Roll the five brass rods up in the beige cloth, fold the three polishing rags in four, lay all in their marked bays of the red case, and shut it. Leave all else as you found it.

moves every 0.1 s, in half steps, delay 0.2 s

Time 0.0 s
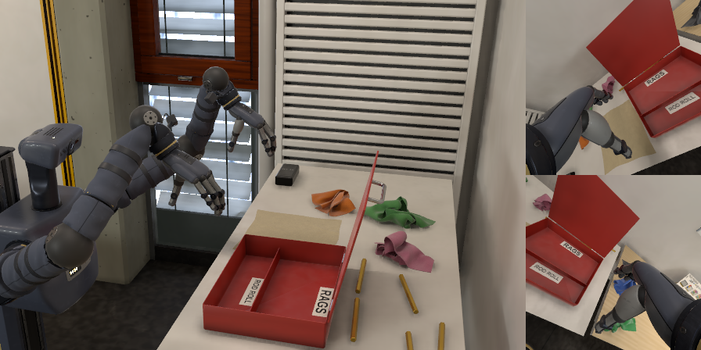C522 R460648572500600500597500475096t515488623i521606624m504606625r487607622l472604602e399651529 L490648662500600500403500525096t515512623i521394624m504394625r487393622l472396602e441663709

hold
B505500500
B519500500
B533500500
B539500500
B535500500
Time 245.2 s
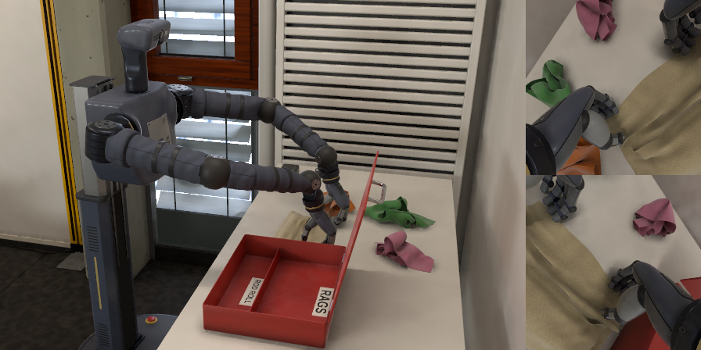C522 R539730673462593502592538495034t513515624i522564625m504565625r488566621l472568609e466654636 L555730718466593517417462541036t513486624i521436625m504435626r487435621l473433610e506653783

hold
R499500498500500496500 L498502501498500497500
R497502499500500491500 L498502501495500491500e497490518
R497502499500500484500 L497502502494500485500e494492526
R496502500500500479500i500502501 L497502502492500482500
R495502499499500478500 L495504503489500481500
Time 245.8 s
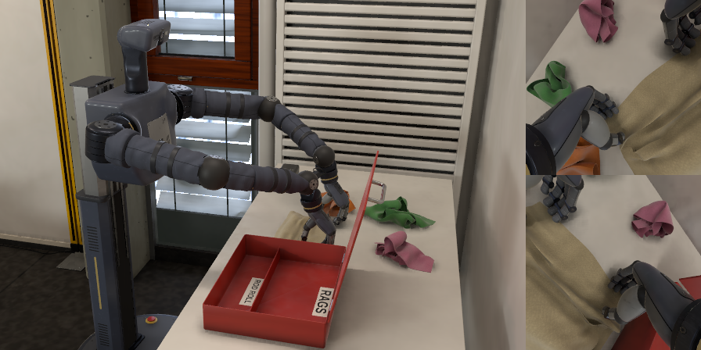C522 R539731673467594502594533495034t513515624i522564625m504565625r488566621l472568609e465654634 L555731718471594515415467542036t513486624i521436625m504435626r487435621l473433610e505652785

R495504499499500478500 L495504503489500481500
R496506500500500479500 L497504502491500480500
R496506500500500479500 L497504502491500480500
R496506500499500478500 L497504502490500483500
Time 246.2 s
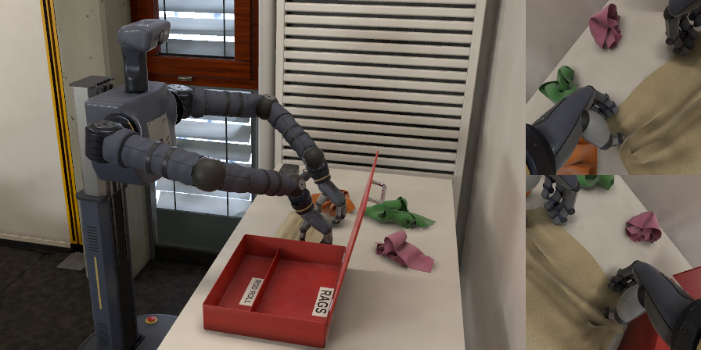C522 R538731672484599501599516495035t513515624i521565626m504565625r488566621l472568609e463652627 L554731719485599507412483544036t513486624i521435625m504435626r487435621l473433610e503653792

R496506500500500479500 L496504500490500483500
R497504499500500484500 L497504502493500483500
R497504499500500488500 L498504501494500490500
R499504498499500494500 L500502500497500495500
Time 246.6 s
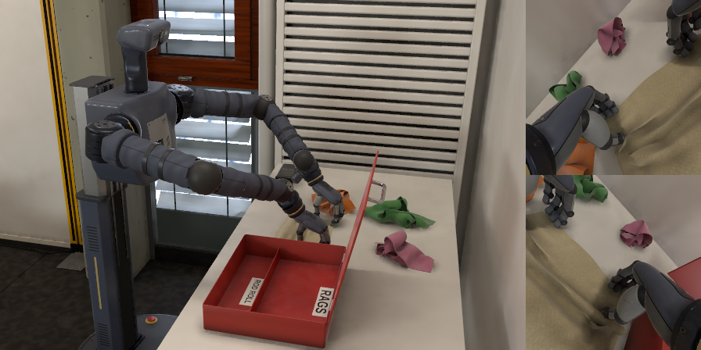C522 R538732673500600501600500495035t513515624i521565626m504565625r488566621l472568609e460652622 L554732719499600500411499545036t513486624i521435625m504435625r487435621l473433610e500655798

hold
L500504500
hold
Lt503483501
Lt502484501
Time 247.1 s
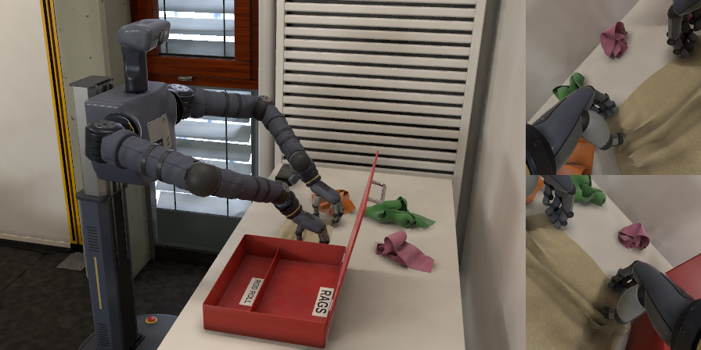C522 R538732673504600500600496495035t513515624i522566626m504565625r488566621l472568609e459653620 L554732719503600498411504545037t513487624i521434625m504435626r487435621l473433610e499656800

hold
Lt501493500
hold
hold
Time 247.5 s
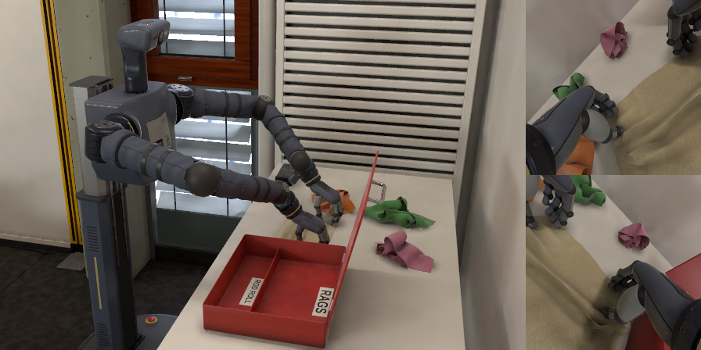C522 R538732673504600500600496495035t513516624i522566626m504565625r488566621l472568609e459653620 L554732719503600499411503545024t514473625i521434625m504435626r487435621l473433610e499656800

hold
hold
hold
hold
Rt502514501
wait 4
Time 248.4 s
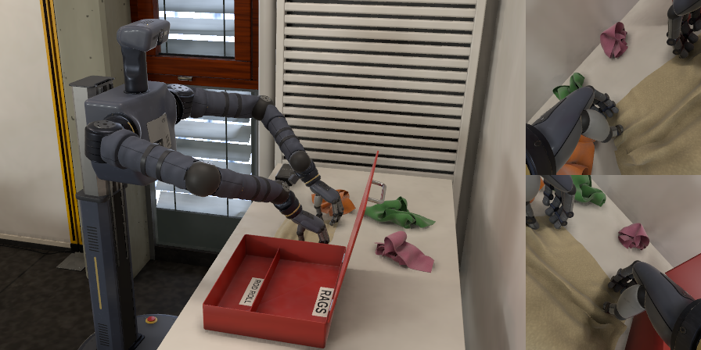C522 R538732673504600500600496495025t515526625i522566626m504565625r488566621l472568609e459653620 L554732719503600498411503545023t515473625i521434625m504435626r487435621l473433610e499656800

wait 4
L502506499501500502500
R502506499499500503500
R502506499500500504500 L502506499502500503500
R503506498500500504500
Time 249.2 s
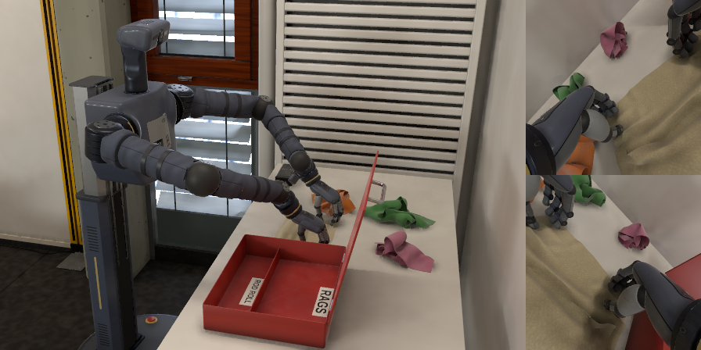C522 R538732673504600500600496495022t515529625i522566626m504565625r488566621l472568609e459653620 L554732719503600499411503545023t514472625i521434625m504435626r487435621l473433610e499656800

hold
R502506499
hold
hold
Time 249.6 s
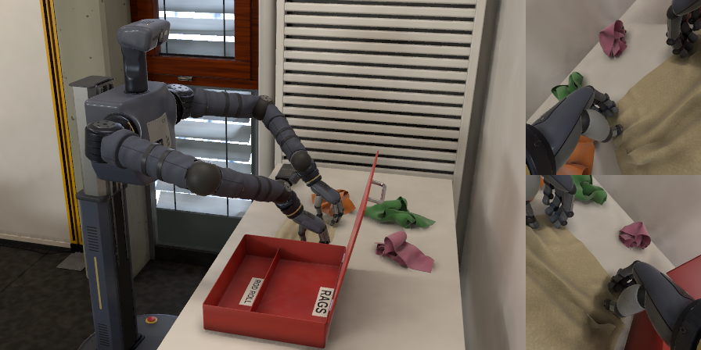C522 R538732673501600500600499495021t515529625i522566626m504565625r488566621l472568609e460652621 L554732719501600500411501545022t514472625i521434625m504435626r487435621l473433610e500656799

Rt500505499i499496499m500499500r500493500l500493500 Lt501496499i500504500m500503500r500502500l500502500
Rt501511497i499493498m500497499
Rt501516495i499490497m500496498 Lt501495499i500503500r500502500
Rt501513496 Lt501496499
Rt500506498m500498500
Rt499487504i501505502m500501502r500504500l500504500
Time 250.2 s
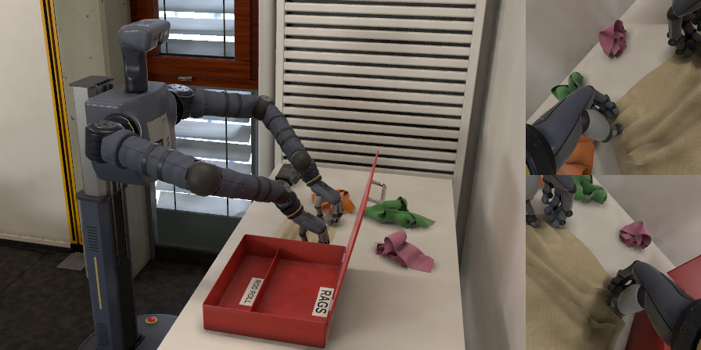C522 R538732672501600500600499495004t516541622i520558624m504562624r488559621l472561609e460652621 L554732719501600500411501545017t515470625i521438626m504438626r487437621l473435610e500656799

Rt499485504i501506502
hold
Rm500502501
R500504500i499500500m500501500 Lt500501500m500499500
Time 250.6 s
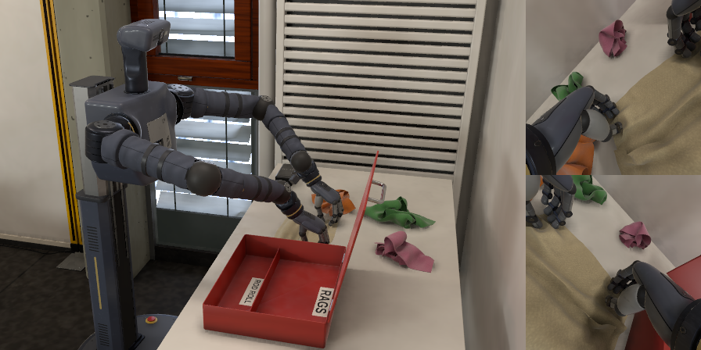C522 R538732673501600500600499495013t515534624i521562625m504562625r488562621l472564609e460652621 L554732719501600499411501545014t515467624i521438625m504438626r487437621l473435610e500656799

Ri500499500
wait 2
Li500499500
Rt500502500i500497500m500496500r500497500l500497500 Lt500498501i500503500m500503500r500504500l500504500
Rt501513496i499493498m500496499r500494500l500494500 Lt501489497i500507498m500504499r500506500l500507500
Rt503526490i499487495m500493497 Lt502476490i499514495m500507497r500506500
Rt504533485i499483493m500492496r500495500l500495500 L503504501t504468485i499517493m500509496r500506500l500506499
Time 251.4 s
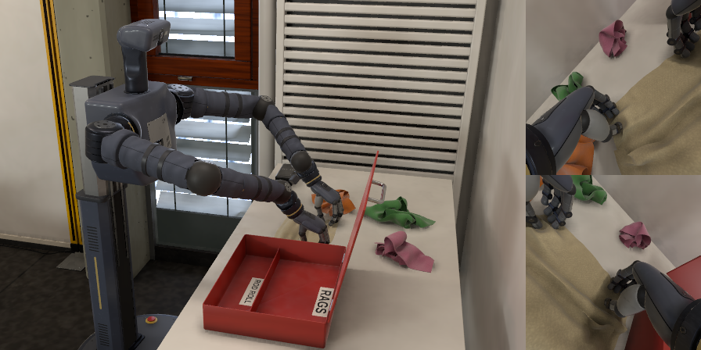C522 R538732673501600500600499495016t515531624i521562625m504562625r488562621l472564609e460652621 L554732719501600499411501545014t515467624i521438625m504438625r487438621l472435610e500656799

Rt503522489i499488495 Lt502481491i499511496m500506498
Rt502519491m500496499 Lt502487494l500502500
Rt502516492i499488495r500498500l500499500 Lt502490496i500510497l500501500
Rt502511495i500489496m500499500l500498500 Lt502495498i500507498m500502500r500502500l500502500
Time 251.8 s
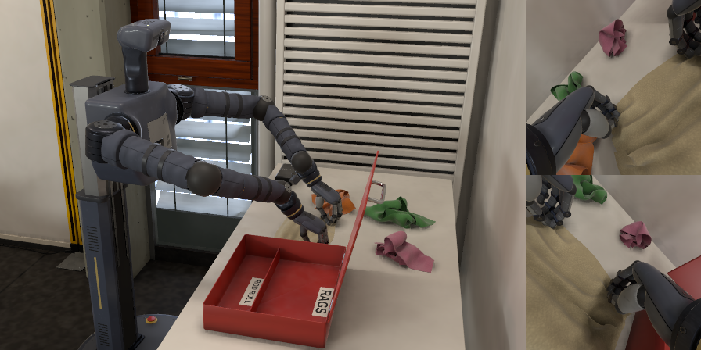C522 R538732673501600500600499495000t516545621i521557624m504555623r488556622l472558609e460652621 L554732719501600500411501545000t515452619i521445624m504444623r487445621l472443609e500656799

Rt501506498i500492498m500500501r500498500 Lt502499500i500505499m500501500
Rt500502500i500494499m500501501 Lt501502501i499503499r500502500l500502500
Rt500500501i500496499 Lt501504502i500502500m500499501
Rt500498502i500497500m500501501r500499500l500499500 Lt501506503i500501500
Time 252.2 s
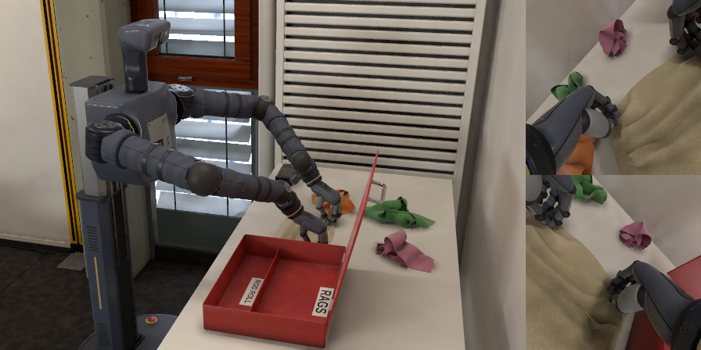C522 R538732673501600500600499495000t516545621i521557624m504555623r488554622l472556609e460652621 L554732719501600500411501545000t515452620i521446624m504446624r487447621l472445609e500656799

Rt500497501i500498500 Lt501506502i500499500
Ri500499500r500499500l500499500 Li500499500r500501500l500501500
Rt500498501r500498500l500498500 Lt501503501
Rt500498501
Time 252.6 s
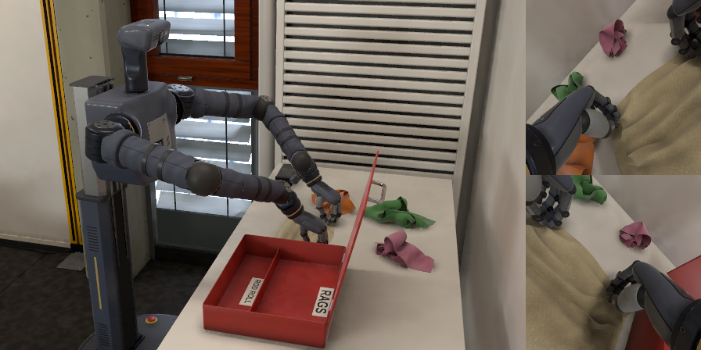C522 R538732673501600500600499495000t515542623i521555625m504556625r488553622l472555609e460652621 L554732719501600499411501545000t514458622i521446625m504445624r487448621l472446609e500656799

Lt500502501m500499501
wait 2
Rt500502499i500498500m500499500 Lt501497499i500501500m500501500
Rt501509496i500495498m500497499 Lt501490497i499505499m500502499
Rt502516493i500491496m500495498 Lt502483493i499509497m500504498
Rt502517493i499490496 Lt502484493
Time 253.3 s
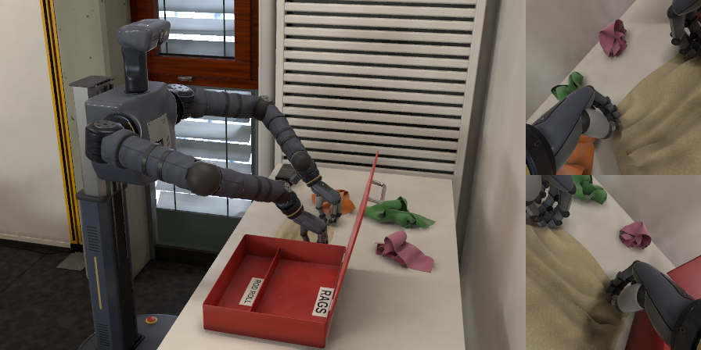C522 R538732673501600500600499495000t515541623i521554625m504556625r488551622l472553609e460652621 L554732719501600500411501545000t515460623i521446625m504445625r487449621l472447609e500656799

Li500509497m501503499r500501500l501501500
Rt502515494
Lt503490496i499508496
Rt503515493 Lt503489496i499509496m500503499
hold
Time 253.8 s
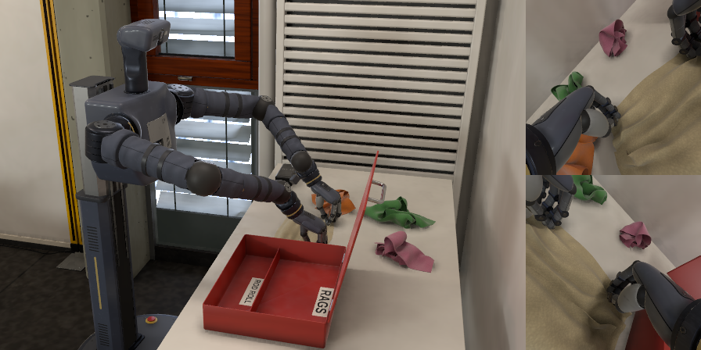C522 R538732673501600500600499495000t515543622i520555625m504554624r488551622l472553609e460652621 L554732719501600499411501545000t514452621i522448625m505447624r487450621l473448609e500656799

hold
Lm500504498r500501500l500501500
Lt503489495i498510496
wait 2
R502500499 L500500500
R502496499m501496499 L500496500
R502490499 L500490500e503488498
R500484500 L500484500
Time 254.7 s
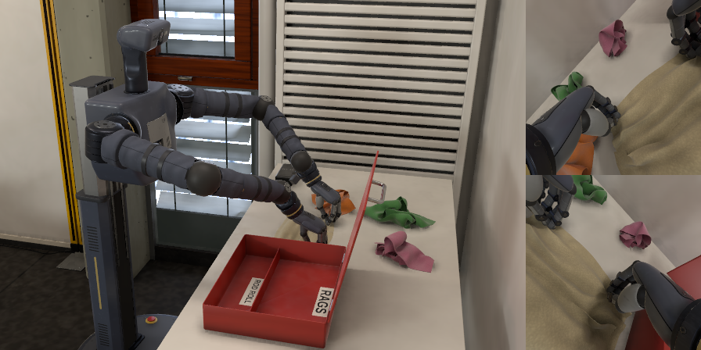C522 R538732673501600500600499495000t515544622i520555625m504554624r488551622l472553609e460652621 L554732719501600500411501545000t514452621i521447625m504447624r487451621l473449609e500656799

R500480500t502512495 L497478499
R500478500501500497500 L494478501499500498500
R497476502500500496500 L495476503497500495500
R492474502500500493500t502512495m500496498r500499500l500499500 L492474502496500493500
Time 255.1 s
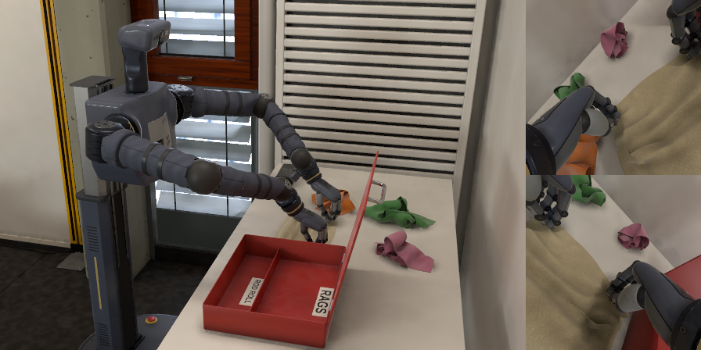C522 R538729672501600500600499495000t515547621i520554625m504554625r488551622l472553609e460651620 L553729719501600500411501545000t514452621i521447625m504447624r487451621l473449609e500653800

R489472504500500491500 L489470501496500493500r500498500l500498500
R488470502500500491500i500489496 L488470502496500493500
R488474502499500494500 L489476504499500494500
R490482503500500496500 L490482503498500497500
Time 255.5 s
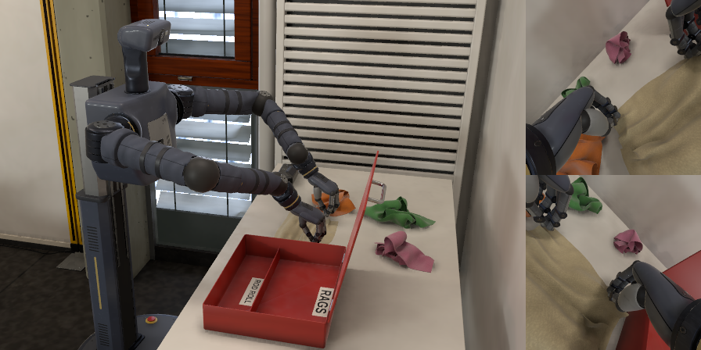C522 R537724673506600500600494495000t515547621i520555625m504554625r488550622l472552609e458648617 L552723719505600497411506544000t514452621i521447625m504447624r487451621l473449609e498652803

R496492500
Rt503511495m500498499
R500500500 L499500498
hold
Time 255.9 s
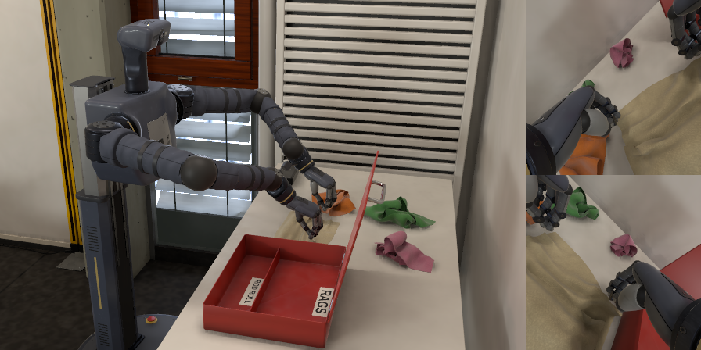C522 R535719673510599500599490495000t515549621i521555625m504552624r488550622l472552609e457646615 L550719720509600495411510544000t514452621i521447625m504447624r487449621l473447609e497651806

Rr500501500l500501500
hold
hold
R501506502t502507497i499492497m500501500r499503501l500503501 L502506499t503493497i499507497m500501499r500497501l499497501
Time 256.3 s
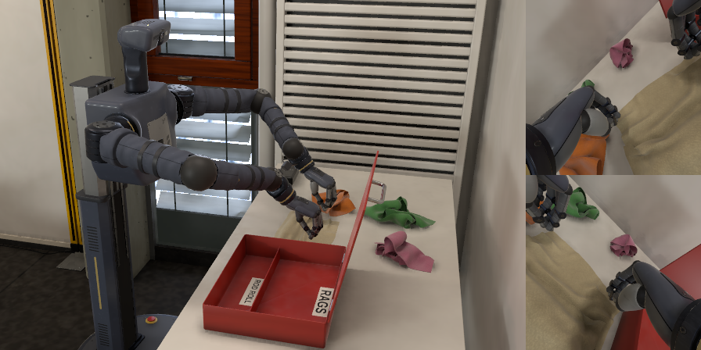C522 R535719673510600500599490495000t515549621i521555625m504552624r488550621l472552609e457646615 L550719720509600495411510544000t514452621i521447625m504447624r487449621l473447609e497651806

R504512502499500503500t501490502i500506500m500510501r499510501l498512502 L504512495501500502500t502511502i500492500m500489501r500490501l498487502
R504518502501500506500t500470504i500521501m500523502r499527501l499526501 L507520492503500505500t501531504i501476501m500477502r500473501l498476502
R505524501501500506500t500465504i500525500m500527502r500530500l500526500 L508524491504500507500t502535504i501472500m500474501r500470500l500474500
R505526501500500507500t500471502i500521500m500519501r501522499l502519498 L508524493504500507500t500529502i500478500r500478499l501481499
R504524502500500507500m500511499l502510498 L504522495503500505500m500489499l502490498
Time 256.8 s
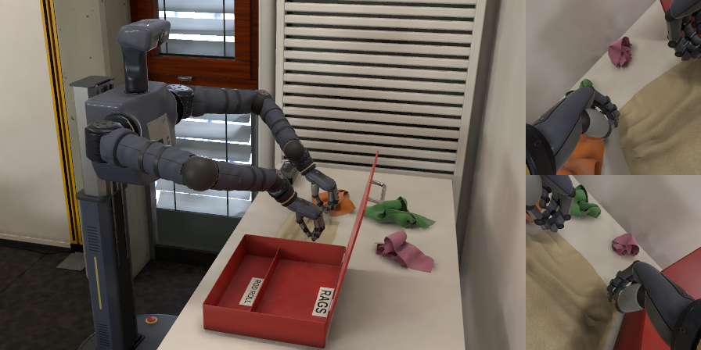C522 R536722674508600500600492495006t515540623i521561626m504561625r487561623l470564611e458647617 L551722719507600496411508545008t515461623i521439625m504437625r487438623l471435611e498652804

R503520501l501504499 L502522499502500503500m500495500l501495499e506500487
R500520500499500503500 L500522500
R499520498 L502518499
R500518500 L500516500
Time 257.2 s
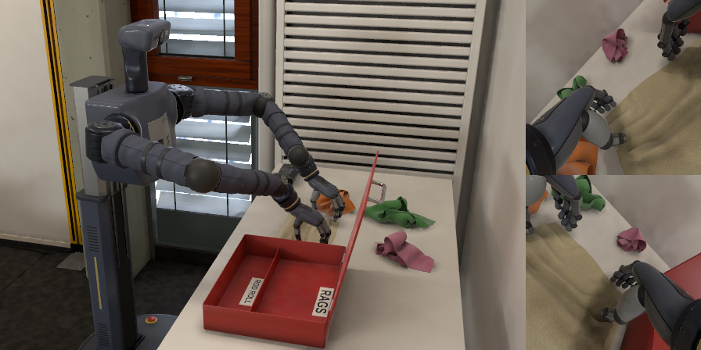C522 R537727674503600500600497495055t515512625i521582626m504582625r488583622l473584609e459650619 L552727718502600499411503545057t515489625i521417625m504417625r487417622l472416610e500653800

R500514500 L500514500
R500512500 L500512500
R500508500 L500508500
R500504500 L499504498
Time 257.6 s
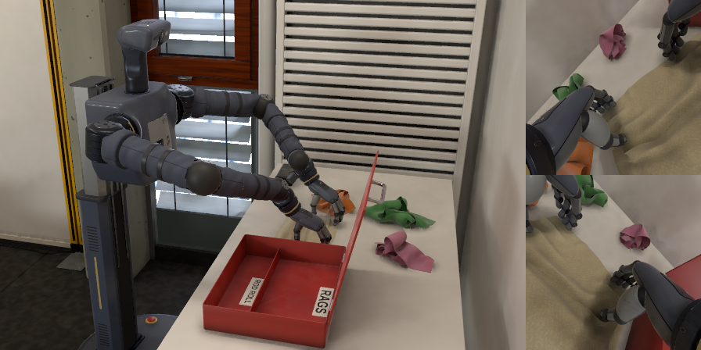C522 R536731674502600500600498495056t515511625i521582626m504582625r488583622l473585609e459652620 L552731718502600499411502545058t515490625i521417625m504416625r487416622l472414610e500655800

Rt500501500
L500504500
Lt501500500
hold
R500504500t500505500i500496500m500496501r500496500l500496500 Lt501495500i500504500m500504500r500504500l500503500
Ri500495500m500495500r500495500 Li500505500m500505500r500505500
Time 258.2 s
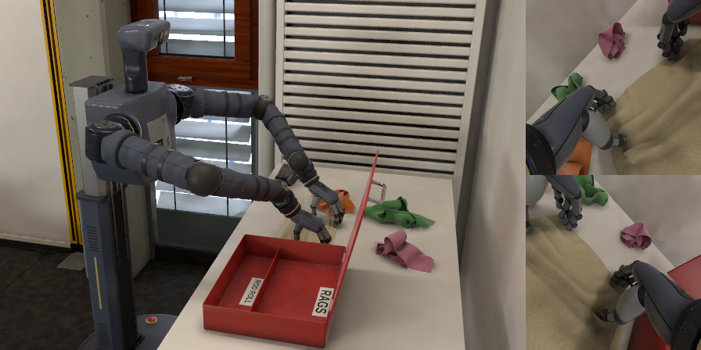C522 R536732674502600500600498495056t515511624i521582626m504582625r488583622l473585609e460653621 L552732718502600499411502545058t514490624i521417625m504416625r487416622l472414610e500655799

Ri500495500r500495500l500496500 Li500505500m500505500r500505500l500503499
Rt500505500i500495500m500495500r500495500l500496500 Lt501495500i500505500m500505500r500505500l500503499
Ri500494500m500495500r500495500l500496500 Li500505500m500505500r500505500l500504500
Ri500494500m500495500r500495500l500496500 Li500505500m500505500r500505500l500506500
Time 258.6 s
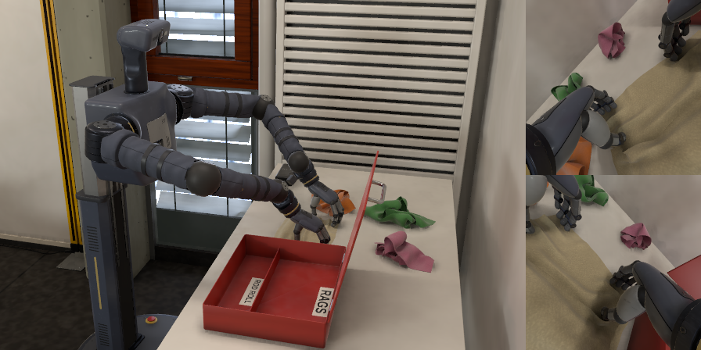C522 R536732674502600500600498495049t515513624i521577626m504578625r488578622l473580609e460653621 L552732718502600499411502545051t514487625i521422625m504421625r487421622l472418609e500655799

Rt500505500i500494500m500495500r500495500l500496500 L502504499500500500500t500495500i500505500m500505500r500505500l500506500
Ri500494500m500495500r500495500l500496500 Li500505500m500505500r500505500l500505500
Rt500506500i500494500m500495500r500495500l500496500 Lt500495500i500505500m500505500r500505500l500506500
Ri500494500m500495500r500495500l500496500 L501504502t501494500i500505500m500505500r500505500l500506500
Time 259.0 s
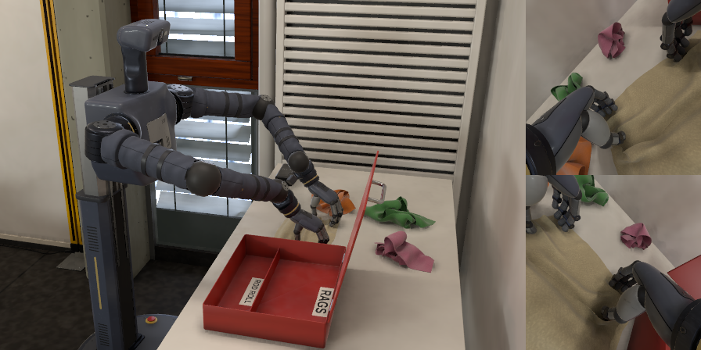C522 R536732674502600500600498495040t515515625i521570626m504572625r488572622l473575609e460653621 L552732718502600499411502545042t514485625i521428625m504428625r487427622l472425609e500655799

Rt500507500i500494500m500495500r500495500l500495500 Li500505500m500505500r500505500l501505500
Rt500507500i500494500m500495500r500495500l500495500 Lt501493500i500505500m500505500r500505500l501505500
Rt500507500i500494500m500495500r500495500l500495500 Lt500493500i500505500m500505500r500505500l500505500
Rt500508499i500493499m500495500r500495500l500495500 Lt500493500i500505500m500505500r500505500l500505500
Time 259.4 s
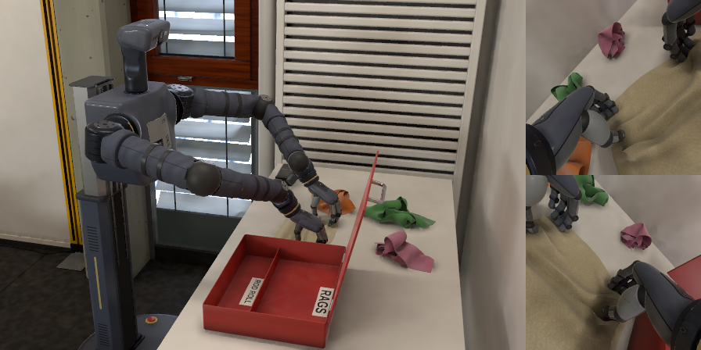C522 R536732674502600500600498495031t515518625i521562626m504565625r488566622l473570609e460653621 L552732718502600499411502545033t515482625i521434625m504434625r487434622l472431609e500655799

Rt500509499i500493499m500495500r500495500l500495500 Lt500492500i500505500m500506500r500506500l500505500
Rt500509499i500494500m500495500r500494500l500495500 Lt500491499i500505500m500506500r500506500l500505500
Ri500496500m500495500r500494500l500495500 Lt500490499i500506500m500506500r500506500l500505500
Rt500507500i500495500m500495500r500494500l500494500 Lt500490499i500506500m500506500r500506500l500505500
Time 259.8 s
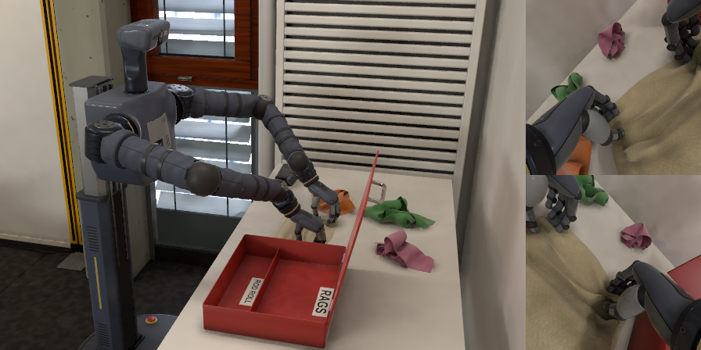C522 R536732674502600500600498495018t515524625i521554625m504559625r488560622l473564609e460653621 L552732718502600499411502545023t515479625i521440626m504440626r487440622l472437609e500655799

Rt500507500i500494499m500495500r500494500l500494500 Li500506500m500506500r500506500l500505500
Rt500508500m500495500r500494500l500494500 Lt500492499i500506499m500506499r500506500l500505500
Rt500509499m500495500r500494500l500494500 Lt500492500i500506499m500506500r500506500l500505500
Rt500510499m500494500l500494500 Lt500491500i500505499m500505500l500505500
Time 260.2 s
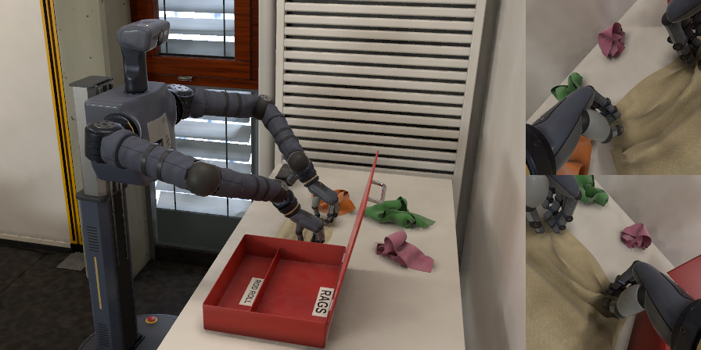C522 R536732674502600500600498495008t515528625i521549625m504553626r488552622l472557609e460653621 L552732718502600499411502545010t515472625i521447626m504447626r487447622l472444609e500655799

Rt500510499l500495500 Lt500491499i500504499l500505500
Rt500506498i500498499m500499499 Lt500488498
Rt500511497i499495498m500498498 Lt499488499
Rt501515495i499493497m501497498 Lt499490499l501501500
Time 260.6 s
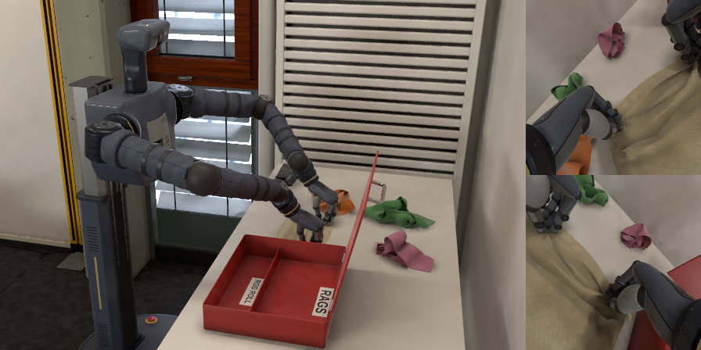C522 R536732675502600500600498495000t515533626i521548625m504548626r488548622l472550610e460653621 L551732718502600499411502545000t516468626i521453625m504453626r487452622l472450609e500655799

Lt500494498m500501499
Lt500489496i499504499m500502499
Lt501485495i499506498m501503499
Rt501519494i498491496m500495498 Lt501481494i499508497m501504498
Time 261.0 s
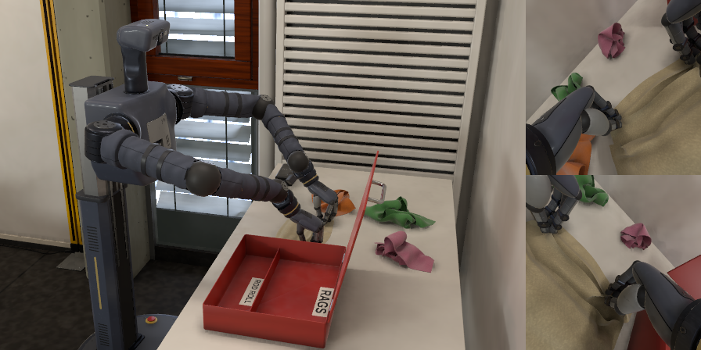C522 R536732674502600500600498495000t516534625i522548625m504548625r488547622l472549610e460653621 L551732718502600499411502545000t515463626i521453625m504453625r487452622l473451609e500655799

Rt502525491i498488495m500493497 Lt502476490i499510495m501505497
R501504497 Lt503477490
Ri499486494 L503502501
R501502497t502524491
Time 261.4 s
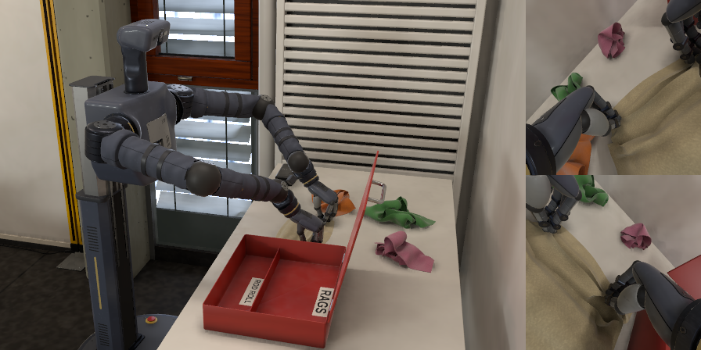C522 R536732674502600500600498495000t516536625i521549625m504547625r488547622l472549610e460653621 L552732718502600499411502545000t513460625i518453624m505456624r487452622l473451609e500655799

hold
Lm500504498
hold
hold
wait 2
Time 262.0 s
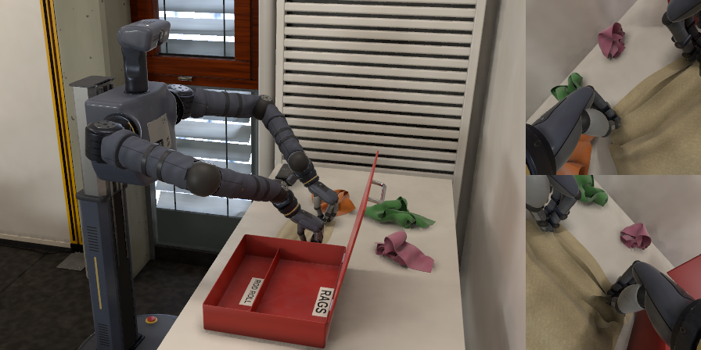C522 R536732674502600500600498495000t513536625i517549625m504546625r488547622l472549610e459653620 L552732718502600499411502545000t513461625i518454624m504456624r487452622l473451609e500655799

R500498500 L500498500
R500494500 L500492500
R498486501501500497500e500486496 L498484501499500498500
R497478502 L496480500498500497500
R497476502501500497500 L494478501498500497500
R497478502501500497500 L494478501r500501500
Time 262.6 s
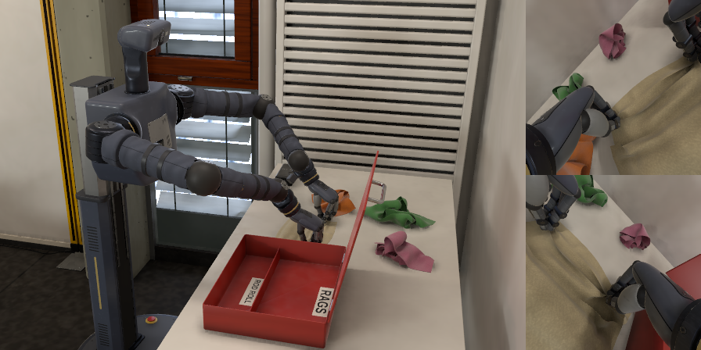C522 R536730674503600500600497495000t513536625i517549625m504546625r488547622l472549610e459651620 L552730718502600499411503545000t513461625i518454624m504456624r487452622l473451609e499655800

R496480500 L496480500499500498500
R497480499499500498500 L496482500t503490497i503500500m500496500r500496500l500496500
R497484499 L497484502499500498500
R498488501501500497500 L498488501t503489497
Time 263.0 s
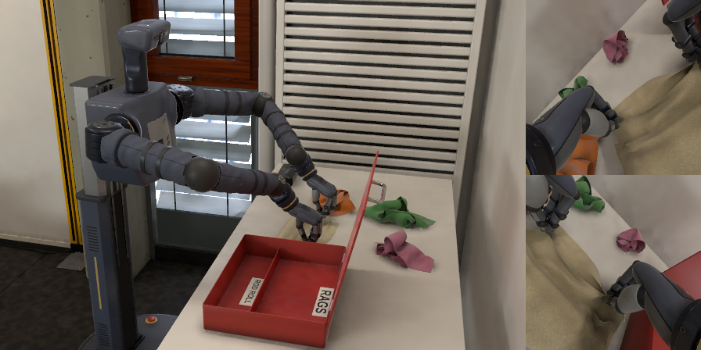C522 R535726675505600501600495495000t513536625i517549625m504546625r488547622l472549610e459648618 L551725718504600497411505545000t513461625i518454624m504456624r487453622l473451609e499653802

L499494498499500498500t503481492i500509496m500502498
R500498500 L499498498t503479491i499511495m500504498
L500500500
hold
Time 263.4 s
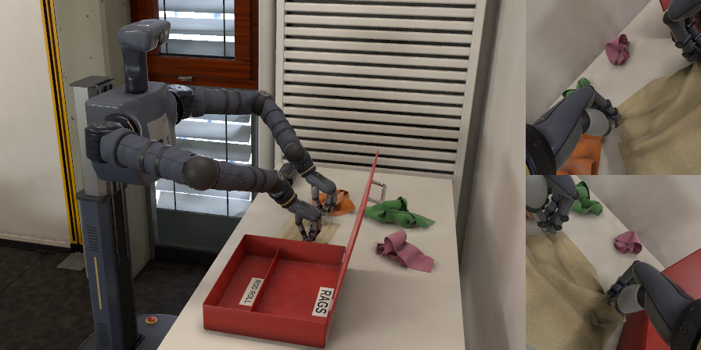C522 R535723674507600500600493495000t513536625i517549625m504546625r488547622l472549610e458647617 L550723718506600497411507544000t514458624i521450625m504451624r487449622l473447609e498652803

hold
hold
hold
hold
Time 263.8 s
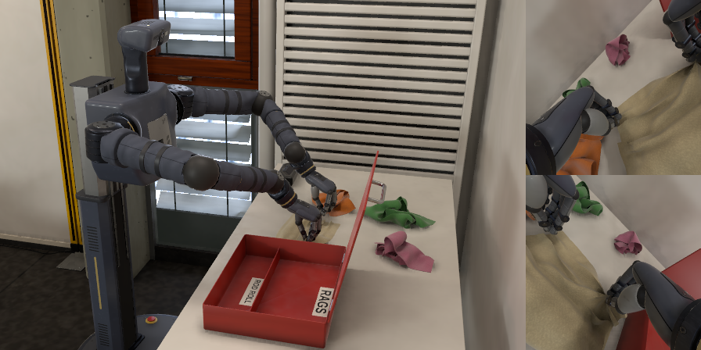C522 R535723675507600501600494495000t513536625i517549625m504546625r488547622l472549610e458647617 L550723718506600497411507544000t514456623i522450625m503452624r487449622l473447609e498652803

hold
hold
hold
R496492500 L499498498t503483493i498510496m501503499l500499500
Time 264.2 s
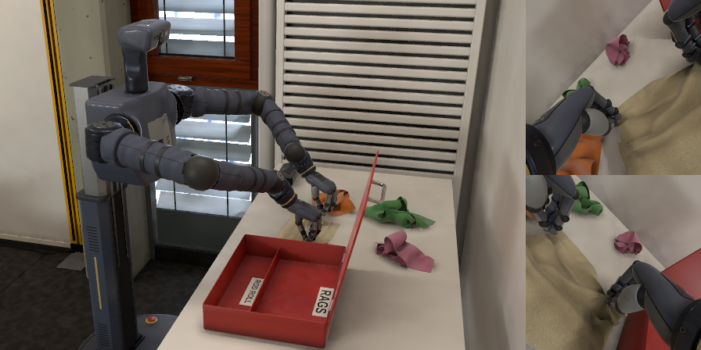C522 R535723675506600501600494495000t513536625i517549625m504546625r488547622l472549610e458647617 L550723718506600497411507545000t514456623i522450625m503452624r487449622l473447609e498652803

R494486501499500498500 L498496497501500502500t502496498i499499500m500492501r500491501l498491502
R490478503500500496500 L498494497t501520502i499480502m499475503r500478501l498479502
R486474503500500496500 L498496497501500502500t501530502i501467501m499468502r500474500l500469500
R481474504500500496500 L497496495501500502500t501533501i500470500m501477500r501475499
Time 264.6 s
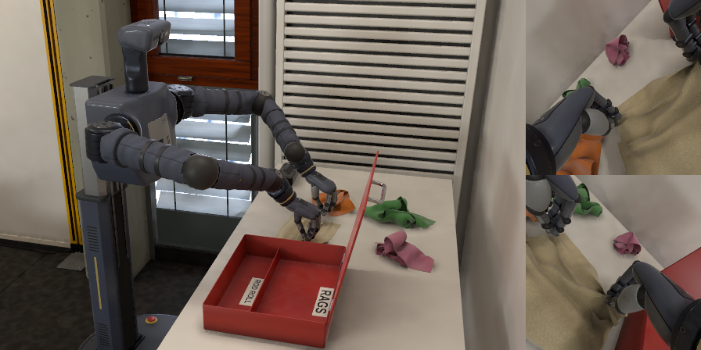C522 R534721675507600500600493495000t513536625i517549625m504546625r488547622l472549610e458646617 L550722718505600497411506545000t514456623i522448626m504448625r487444623l471442611e498652803

R480476505500500496500 L497494495501500502500i499482498m501485498
R478478506499500494500 L497496495501500502500t500510499l501495499
R476480507499500494500 L497496495501500502500
R478484506500500496500 L498496497501500502500
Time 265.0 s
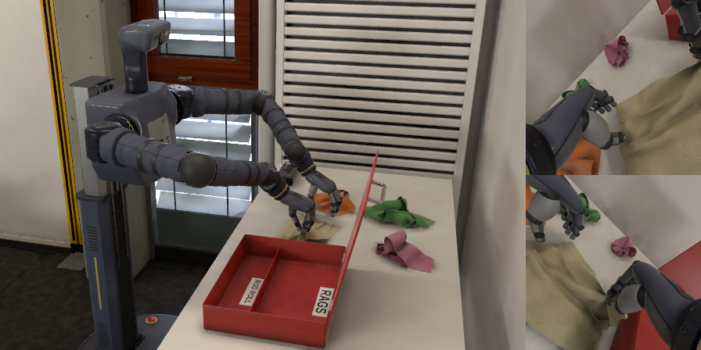C522 R530716676511599500599489495000t513536625i517549625m504546625r488547622l472549610e457644614 L550721717504600498411505545056t515488624i522417626m504418626r488416622l472415610e499652802

R484488504500500496500 L498498497
R492494502
L499500498
hold
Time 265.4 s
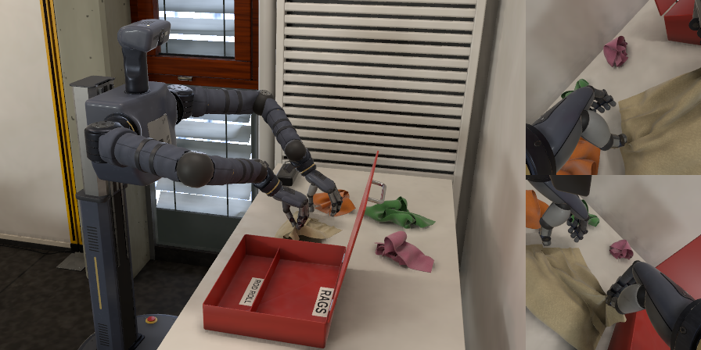C522 R526713677515599500599485495000t513536625i517549625m504546625r488547622l472549610e455643612 L549721716503600498411503545060t515491624i521416625m504416625r488415622l472413610e499651802

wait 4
L499498498
hold
hold
hold
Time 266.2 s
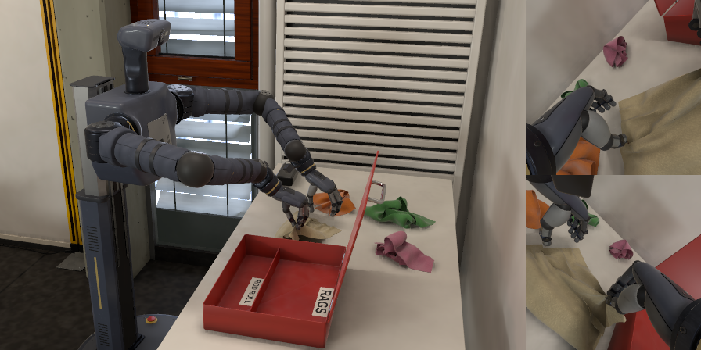C522 R526713677515599500599485495000t513536625i517549625m504546625r488547622l472549610e455643612 L549721716503600498411503545060t515491624i521416625m504416625r488415622l472413610e499651801

L500504496500504500500t500505500i500495500m500495500r500495500l500495499
L502510492500510500500
L504516486501516502500l500497499
L504520484501520502500l500499500e507498484
L503522485500522500500e506496487
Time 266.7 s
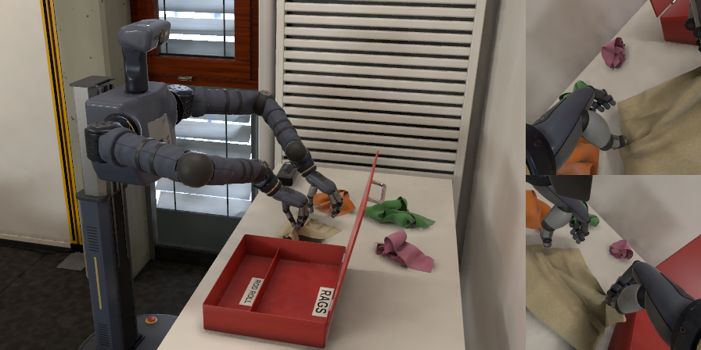C522 R526713677515599500599485495000t513536625i517549625m504546625r488547622l472549610e455643612 L549722715503600498412503548067t515494624i521412625m504412625r488412622l472409609e500652801

L502520487500520500500e504500491
L500520491500514500500
L499520494500508500500
L498518497
